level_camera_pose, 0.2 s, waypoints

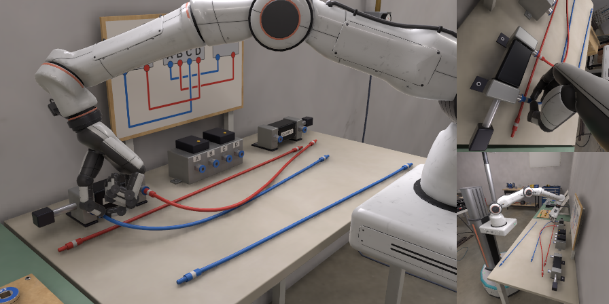R -257 433 797, -19 90 -39, 82 36 44, 0, tips 20 57 155, 26 78 157, 9 62 100, -14 58 88, -31 57 80. Base. Camera 473, 0 34 94, 100 1 0
R436608449481590461582536544000t500500500i500500500m500500500r500500500l500500500 B500500500

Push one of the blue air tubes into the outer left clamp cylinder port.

R436608449480590462582537544010t504486502i498511499m500500503r500500503l501498503
